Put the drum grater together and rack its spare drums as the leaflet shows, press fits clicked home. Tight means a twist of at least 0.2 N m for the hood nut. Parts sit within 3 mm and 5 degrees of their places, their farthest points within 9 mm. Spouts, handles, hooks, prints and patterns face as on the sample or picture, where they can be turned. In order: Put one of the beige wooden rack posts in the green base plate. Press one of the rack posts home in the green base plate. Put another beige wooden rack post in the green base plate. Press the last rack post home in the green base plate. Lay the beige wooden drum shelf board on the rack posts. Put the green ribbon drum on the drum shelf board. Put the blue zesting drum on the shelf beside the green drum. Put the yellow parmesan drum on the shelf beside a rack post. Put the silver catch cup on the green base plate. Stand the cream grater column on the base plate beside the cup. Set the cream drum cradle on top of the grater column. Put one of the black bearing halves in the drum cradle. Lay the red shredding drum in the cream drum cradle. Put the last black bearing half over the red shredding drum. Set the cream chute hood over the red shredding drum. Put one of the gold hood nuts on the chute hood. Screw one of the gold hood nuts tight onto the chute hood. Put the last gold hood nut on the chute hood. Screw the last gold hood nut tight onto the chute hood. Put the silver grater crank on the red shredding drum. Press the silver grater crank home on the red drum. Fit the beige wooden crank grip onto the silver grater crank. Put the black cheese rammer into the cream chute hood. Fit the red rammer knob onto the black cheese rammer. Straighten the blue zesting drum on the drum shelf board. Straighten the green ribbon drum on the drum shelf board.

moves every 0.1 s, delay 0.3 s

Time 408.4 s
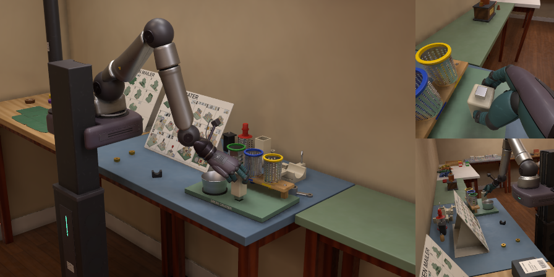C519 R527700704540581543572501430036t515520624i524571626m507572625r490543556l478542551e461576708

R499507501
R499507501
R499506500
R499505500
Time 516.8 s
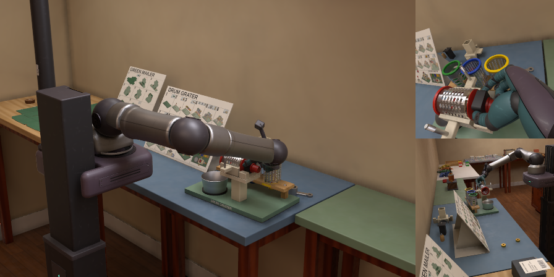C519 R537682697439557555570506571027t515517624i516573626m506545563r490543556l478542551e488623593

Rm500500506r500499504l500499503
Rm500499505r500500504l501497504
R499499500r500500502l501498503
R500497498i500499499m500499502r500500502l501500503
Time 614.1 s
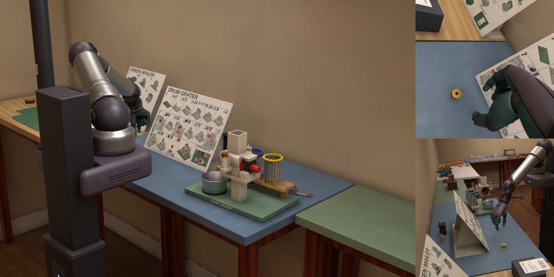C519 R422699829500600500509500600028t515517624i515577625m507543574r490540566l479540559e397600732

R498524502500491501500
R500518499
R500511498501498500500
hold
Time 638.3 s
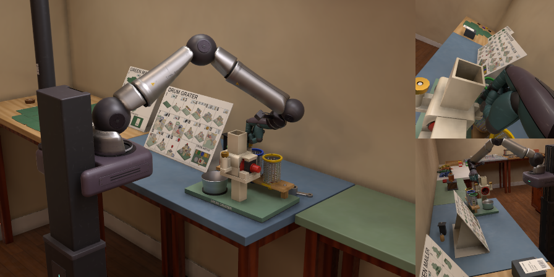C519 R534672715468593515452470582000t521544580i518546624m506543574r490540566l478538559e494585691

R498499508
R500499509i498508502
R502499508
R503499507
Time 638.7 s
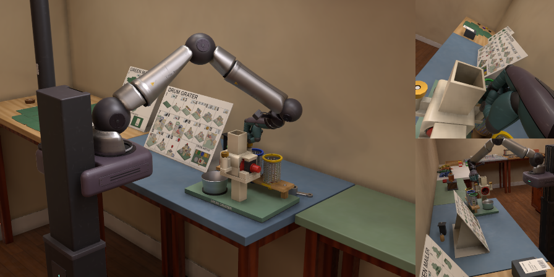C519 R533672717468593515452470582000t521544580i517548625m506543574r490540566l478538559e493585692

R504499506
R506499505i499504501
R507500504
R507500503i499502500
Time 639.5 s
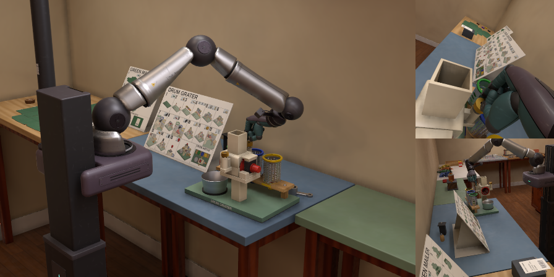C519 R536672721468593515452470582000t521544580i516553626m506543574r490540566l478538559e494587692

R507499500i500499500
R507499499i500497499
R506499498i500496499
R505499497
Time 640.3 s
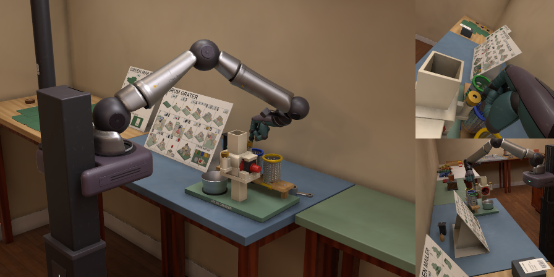C519 R540672721468593515452470582000t521544580i517551626m506543574r490540566l478538559e497590691

R501500491i501495498
R499499492i500499500
R498499492i500501500
R496499492i500499499
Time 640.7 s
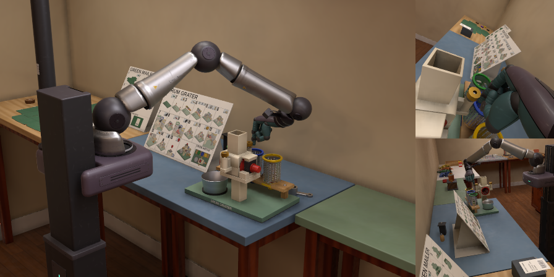C519 R542672720468593515452470582000t521544580i517547624m506543574r490540566l478538559e498591691

R495499492i501495498
R493499493i500497499
R492499494i500498500
R492499495i500497499
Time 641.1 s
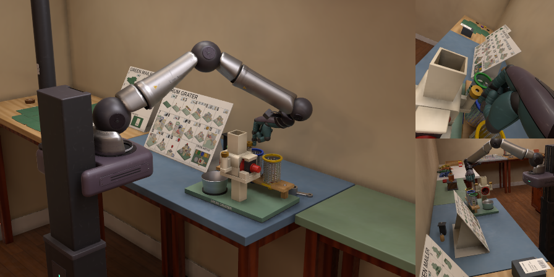C519 R542672717468593515452470583000t521544580i518545623m506543574r490540566l478538559e498590690

R492499495
R492500496i500499499
R492500496i499503501
R492500497
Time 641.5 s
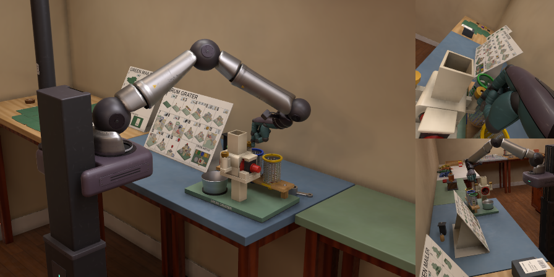C519 R539672715468593515452470583000t521544580i518542622m506543574r490540566l478538559e497588690

R492499498i499503502
R492499499i499503501
R491499500i499503501
R491499502i499503501
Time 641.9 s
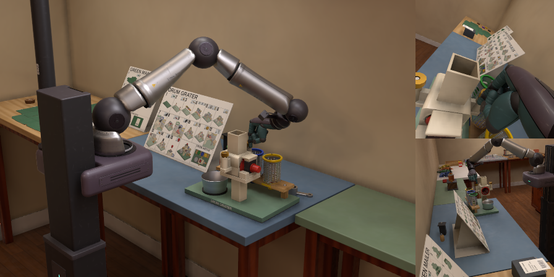C519 R537672714468593515452470582000t521544580i518543623m506543574r490540566l478538559e496587690

R492500503i499506502
R493500503i499504501
R494499505i499505502
R495499506
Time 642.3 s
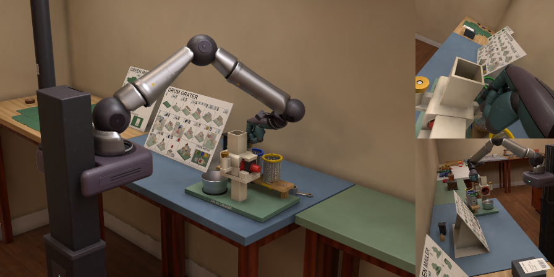C519 R535672715468593515452470583000t521544580i518545624m506543574r490540566l478538559e494585690

R496499508
R498499508i499506502
R500499508i499506502
R502499508i499506502
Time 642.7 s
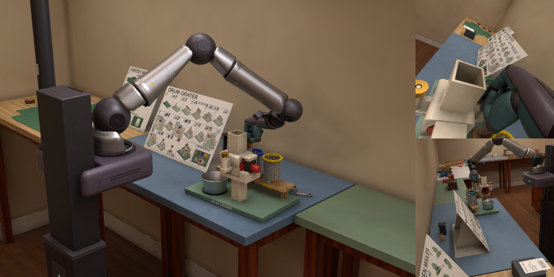C519 R533672716468593515452470582000t521544580i518546624m506543574r490540566l478538559e494584691

R503499507
R504499507
R505499505
R506499504e502507504
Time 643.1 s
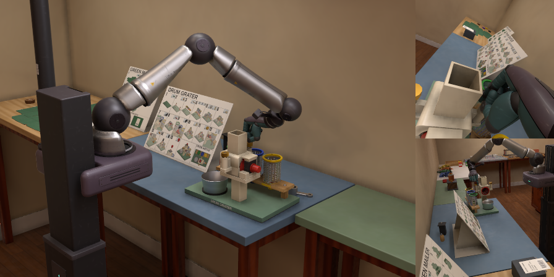C519 R533672719468593515452470582000t521544580i517552626m506543574r490540566l478538559e493585692

R506500503
R506500503
R506499503i500498499
R507499502i500497499
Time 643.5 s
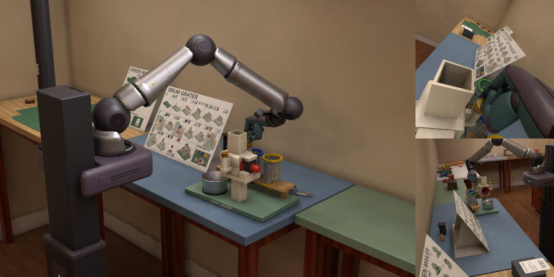C519 R535672721468593515452470582000t521544580i516554626m506543574r490540566l478538559e494586693

R507499501
R507499500i501496499
R506500499i501495499
R506499498
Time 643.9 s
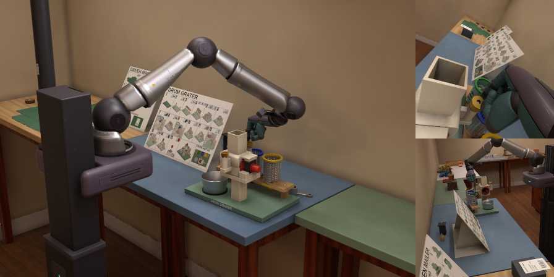C519 R537672722468593515452470582000t521544580i516553626m506543574r490540566l478538559e495588693

R506499496i500496499
R506499495i501493498
R505499495
R503500496i501494498
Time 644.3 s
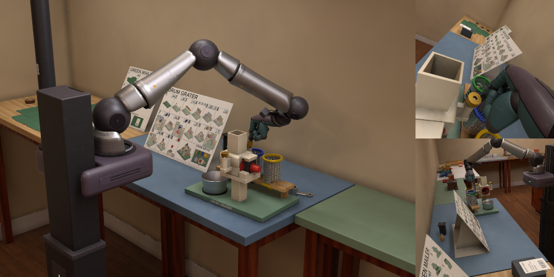C519 R540672722468593515452470582000t521544580i517551625m506543574r490540566l478538559e496590692

hold
hold
hold
R499499498i500499500
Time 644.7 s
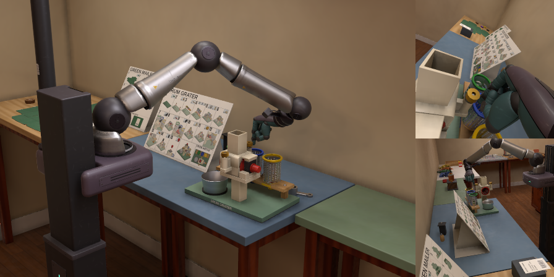C519 R541672721468593515452470582000t521544580i518546624m506543574r490540566l478538559e497591691

R499499496
R499499494
R500499492
R499499492
R498499492
R496499493i500501500
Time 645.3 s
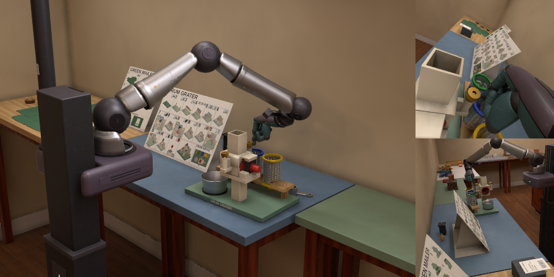C519 R542672720468593515452470582000t521544580i518545623m506543574r490540566l478538559e498591691

R495499493
R494499494
R493499494i499505502
R492499495
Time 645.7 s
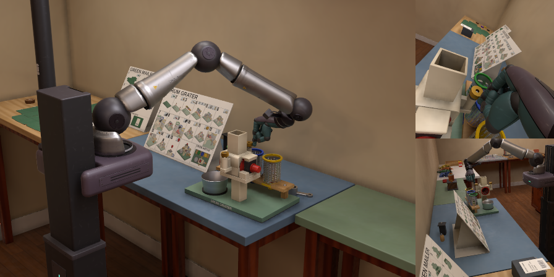C519 R541672717468593515452470583000t521544580i518544623m506543574r490540566l478538559e498590690

R491499495
R490500496i499504501
R491500497i499505502
R491500498
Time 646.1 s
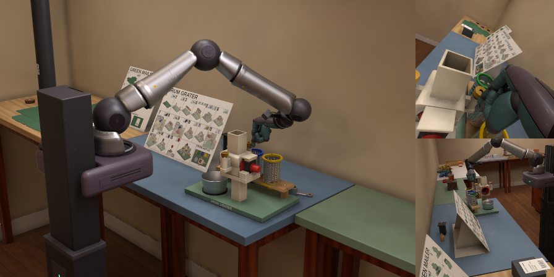C519 R540672715468593515452470583000t521544580i518545624m506543574r490540566l478538559e497588689

R491499499
R491499500
R491499501i499506502
R491499503
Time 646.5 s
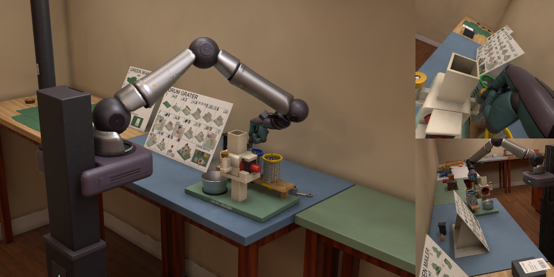C519 R538672714468593515452470583000t521544580i518545624m506543574r490540566l478538559e496587690

R491499504i499507502
R492499505i498508502
R493499506e496498506
R495499507i499507502e496500506
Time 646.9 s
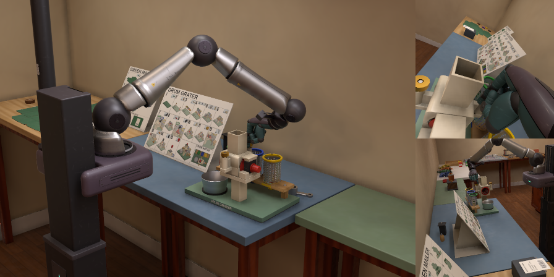C519 R535672714468593515452470583000t521544580i518546624m506543574r490540566l478538559e495585690

R497499508i498508502e496500506
R498499509
R500499508
R502499508
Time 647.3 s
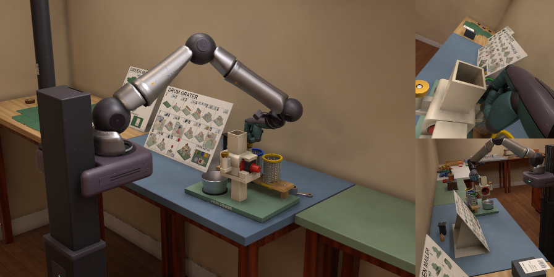C519 R533672716468593515452470582000t521544580i517547624m506543574r490540566l478538559e493585692

R503499507
R504499507501501499500
R506500506
R507500505i499503501
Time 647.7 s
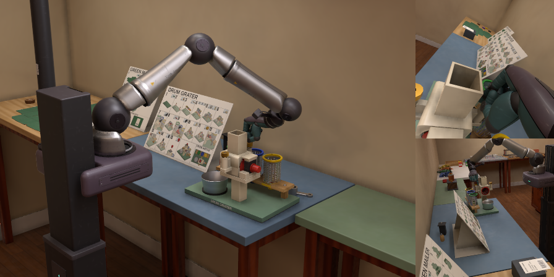C519 R533672718467593515452470582000t521544580i517550625m506543574r490540566l478538559e493585693

R507500504
R507499503i500501500
R506499503i500497499
R506499502i500496499
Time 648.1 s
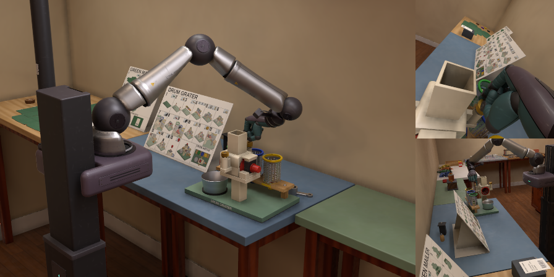C519 R535672721468593516452470583000t521544580i516554626m506543574r490540566l478538559e494586693

R507499501
R507499500i500497499
R507499499
R506500498
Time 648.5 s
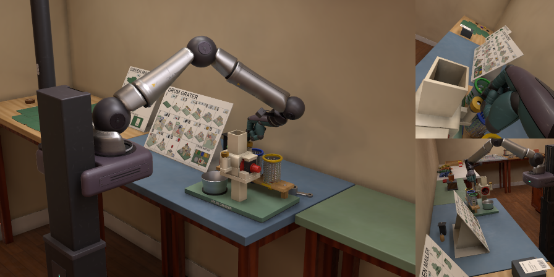C519 R537672722468593516452470583000t521544580i516552626m506543574r490540566l478538559e495588692

R506500496i501495498
R505499495
R505499494
R504499493i501496499
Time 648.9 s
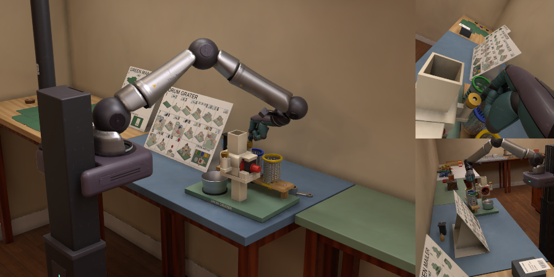C519 R540672722468594516453470583000t521544580i517551625m506543574r490540566l478538559e496589691

R502499492
R501499492i500499500
R499499492i500498499
R498499493
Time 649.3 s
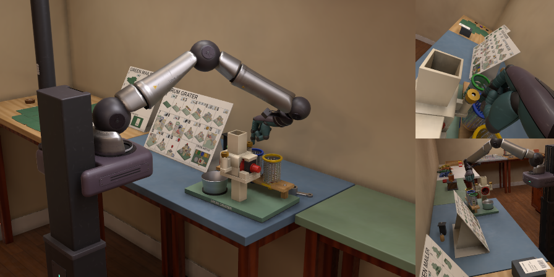C519 R541672720468593516453470583000t521544580i517548624m506543574r490540566l478538559e498590690

R496500493
R495500493i500501500
R493500493
R492500493i499502501e497498503
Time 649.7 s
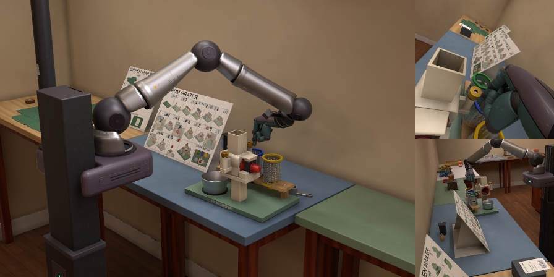C519 R542672718468593516453470583000t521544580i518545623m506543574r490540566l478538559e498590689

R491499494i499503502
R491499496
R491499497
R491500497
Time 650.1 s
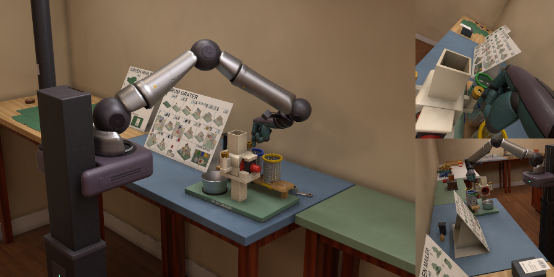C519 R540672716468593516453470583000t521544580i518544623m506543574r490540566l478538559e497589690

R491500498
R491499499
R491499500i499503501
R492499500i499504501
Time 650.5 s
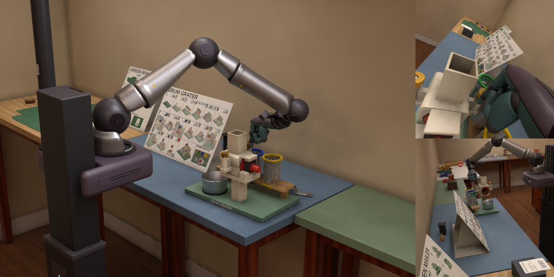C519 R538672714468593516453470583000t521544580i518544623m506543574r490540566l478538559e496587690

R492500502
R492500503
R492499505i499504502
R494499505i499505502
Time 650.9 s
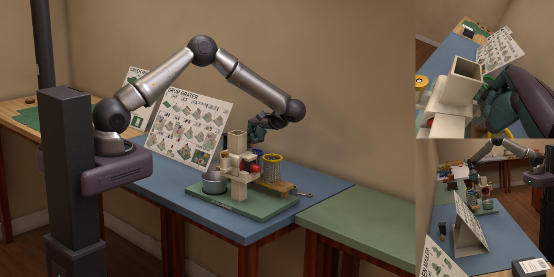C519 R536672714468594516453470583000t521544580i518544623m506543574r490540566l478538559e495585690

R495499506i499505502
R497499507i499504501
R498499508i499505502
R500499508
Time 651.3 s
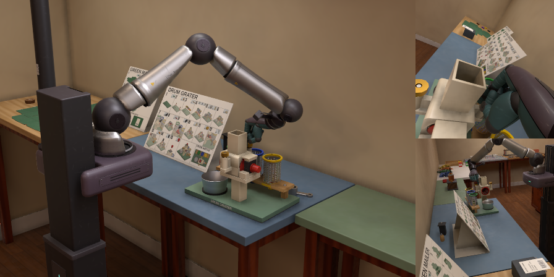C519 R533672716468593516453470583000t521544580i517546624m506543574r490540566l478538559e493584691

R502499508i499506502
R503500507
R504500506i499503501
R505500505
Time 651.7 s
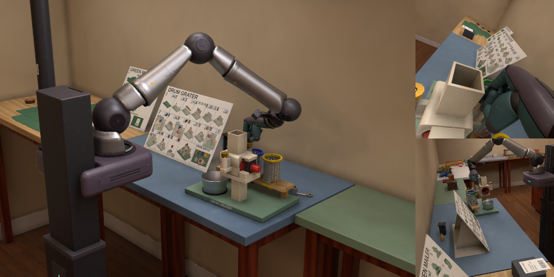C519 R533672718468593516453470583000t521544580i517549625m506543574r490540566l478538559e493584692

R506499504
R506499503
R506499503i500499500
R506499502i500498499
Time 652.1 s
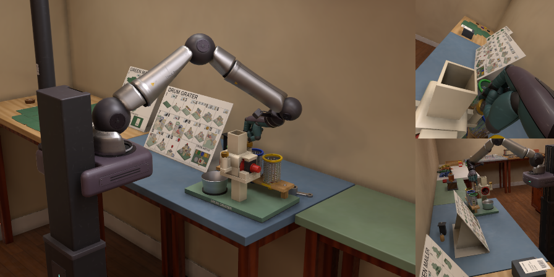C519 R534672720468593516452470583000t521544580i516553626m506543574r490540566l478538559e494586692

R506499502i500497499
R506499501i500496499
R506499500i501495499
R507499500
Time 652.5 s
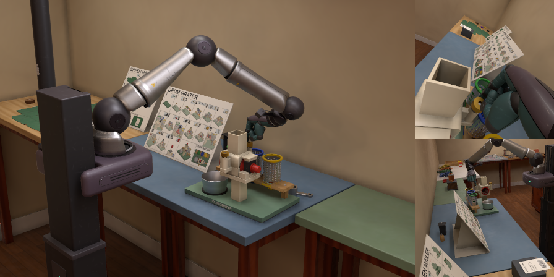C519 R537672722468593516452470583000t521544580i516554626m506543574r490540566l478538559e495587692

R506500498i501495498
R506500497i501493498
R506500495e504507501
R505499494i501494498
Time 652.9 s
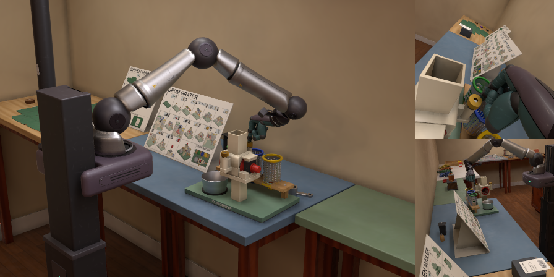C519 R539672722468593516453470583000t521544580i517551626m506543574r490540566l478538559e496589691

R503499493i501495498
R501499492
R501500491i500498499
R500499491
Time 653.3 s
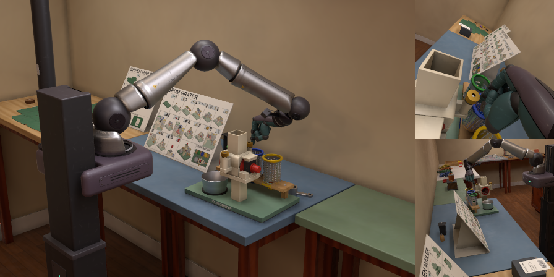C519 R541672721468593516453470583000t521544580i517546624m506543574r490540566l478538559e497590691

R498499492i499502501
R497499493i499504502
R495499494
R494499494
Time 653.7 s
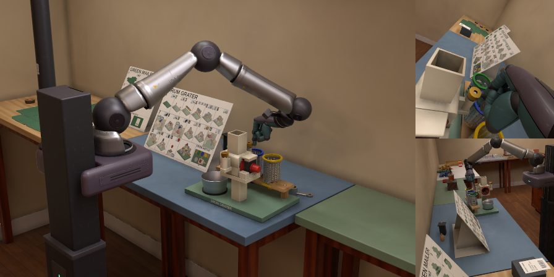C519 R542672718468593516453470583000t521544580i518544623m506543574r490540566l478538559e498590690

R492499494i500502501
R491499495
R490499496i499504501
R491500497i499505502
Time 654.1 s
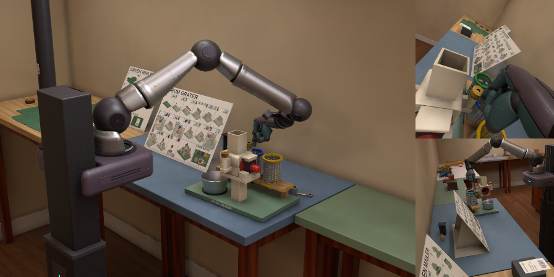C519 R541672716469594516453470583000t521544580i518545624m506543574r490540566l478538559e497589690

R491500497i499506502
R491500498i499506502
R490500499i499506502
R490499500
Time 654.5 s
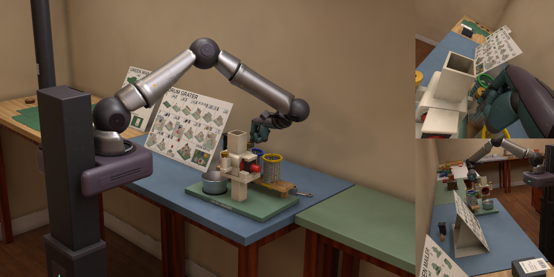C519 R539672715468593516453470583000t521544580i518545623m506543574r490540566l478538559e496587690

R490499501
R491499503i499506502
R491499505
R492499506i499506502
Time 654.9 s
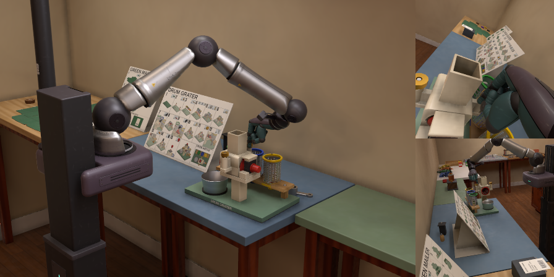C519 R536672714468594516453470583000t521544580i518546624m506543574r490540566l478538559e495586690

R493499507
R495499508i499506502
R497499509
R498499509
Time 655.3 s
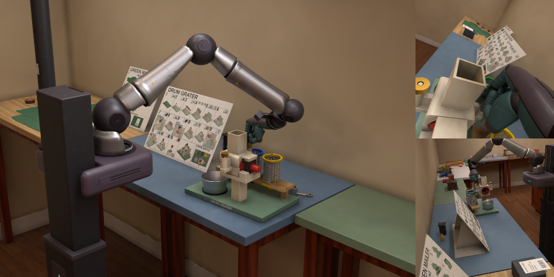C519 R534672715468593516453470583000t521544580i517548624m506543574r490540566l478538559e494584691

R499499509i499504501
R501499508
R503499508
R504499507i500499500
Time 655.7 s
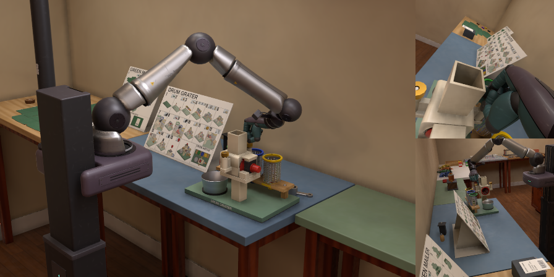C519 R533672717468593516453470583000t521544580i517550625m506543574r490540566l478538559e493584692

R505499506i500497499
R506499505
R507499504i500498499e502508504
R507499504i500497499e503508503
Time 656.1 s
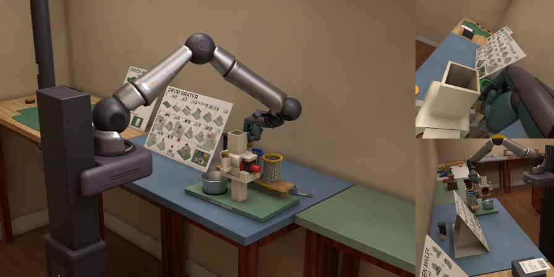C519 R534672720468593516452470583000t521544580i516552626m506543574r490540566l478538559e494585692

R507499503
R507499502i501495498
R507499501i501494498
R507499500i501493497
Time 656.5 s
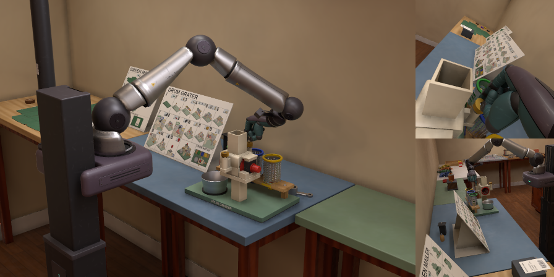C519 R536672721468593516453470583000t521544580i516553626m506543574r490540566l478538559e494587693

R507499499i501493497
R507499497i501492497
R507499496i501492497
R506499494i502491497
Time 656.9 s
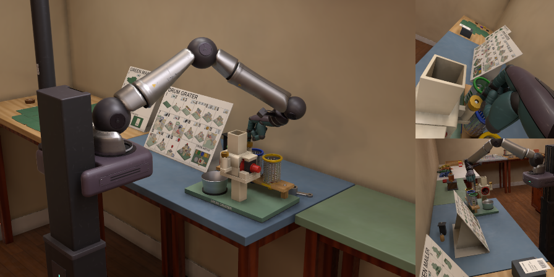C519 R538672722468593516453470583000t521544580i517550625m506543574r490540566l478538559e496589692

R505499494i502490496
Ri501494498
Ri501493497
Ri501495497
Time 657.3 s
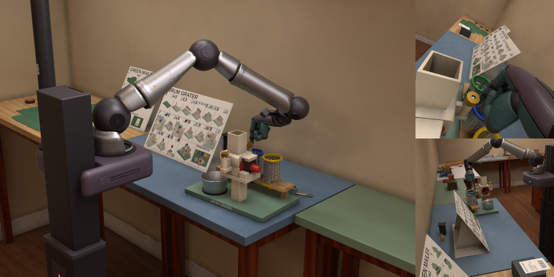C519 R541672722468593516453470583000t521544580i518547624m506543574r490540566l478538559e497590691

R499500500i499500500
Ri498507503
Ri498508504
Ri499506503
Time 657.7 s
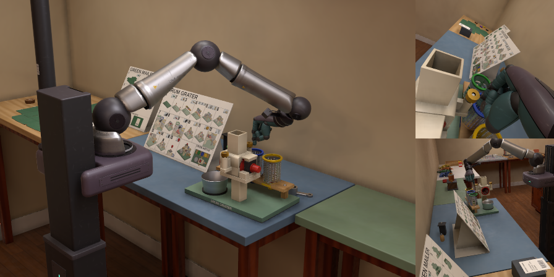C519 R541672720468593516453470583000t521544580i519538620m506543574r490540566l478538559e497590691

R499499499i499505502
R499499497i499503501
R500499494499499500500i500503501
R500499492
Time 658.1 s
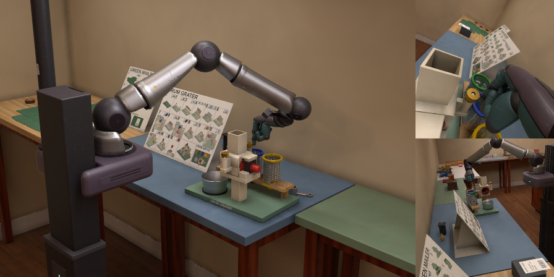C519 R541672721468593516453470583000t521544580i517547624m506543574r490540566l478538559e497590691

R499499492
R498500492i500499500
R496499491500500501500
R494499491i500498499
